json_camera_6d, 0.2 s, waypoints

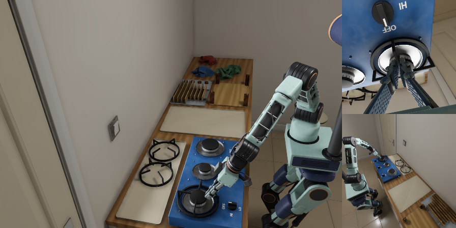R 163 335 1183, -41 72 56, -25 50 -83, 5. Base. Camera 1886, -5 -86 -51
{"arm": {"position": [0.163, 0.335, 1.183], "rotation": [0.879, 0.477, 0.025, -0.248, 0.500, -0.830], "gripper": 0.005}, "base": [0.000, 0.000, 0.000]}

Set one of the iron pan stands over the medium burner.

{"arm": {"position": [0.164, 0.333, 1.183], "rotation": [0.876, 0.482, 0.029, -0.248, 0.500, -0.830], "gripper": 0.000}, "base": [0.000, 0.000, 0.000]}
